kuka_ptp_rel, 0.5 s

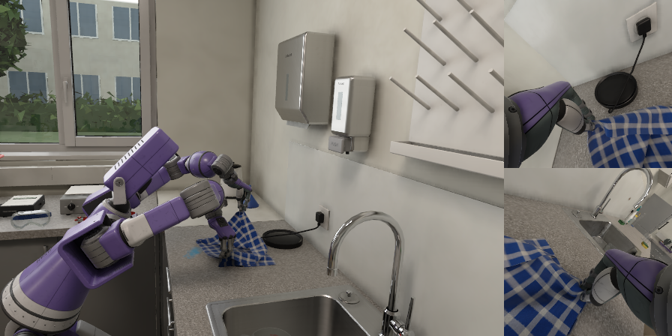R joints 153 13 -109 104 96 -105 147, 483 -56 966, 0 -1 -100, 43 -90 1, 1, tips 14 32 125, 22 47 124, 5 50 126, -13 47 121. L joints 153 36 -99 93 77 -91 79, 600 161 1068, 0 0 -100, -91 -42 0, 0, tips 14 -38 125, 20 -51 126, 4 -51 125, -12 -47 122. Torso joints 323. Camera 220 -1231 1524, 28 94 -19, 96 -28 4

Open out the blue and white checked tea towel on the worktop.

R: PTP_REL {A1 5.26, A2 4.56, A3 1.63, A4 1.56, A5 -4.22, A6 1.18, A7 -15.84}
R: GRIP(0.0)
L: PTP_REL {A1 -0.08, A2 0.05, A3 -0.03, A4 0.07, A5 -0.05, A6 0.06, A7 0.04}
